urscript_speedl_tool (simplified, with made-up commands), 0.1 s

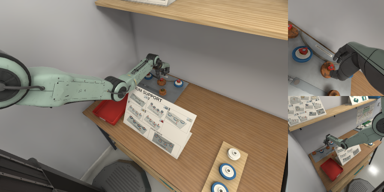R 58 750 839, 0 100 0, 62 0 79, 40, tips 19 27 149, 31 86 150, 8 86 150, -13 48 80. Base. Camera 855, -8 76 65, 99 10 0

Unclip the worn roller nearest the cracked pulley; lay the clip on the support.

speedl(in_tool([-0.001, 0.000, 0.051, 0.00, 0.00, 0.00]), a=5)
rq_move(165)
set_thumb([0.000, 0.000, 0.000])
set_index([0.000, 0.000, 0.000])
set_middle([0.000, 0.000, 0.000])
set_ring([0.000, 0.000, 0.000])
set_base([0.000, 0.000, 0.00])
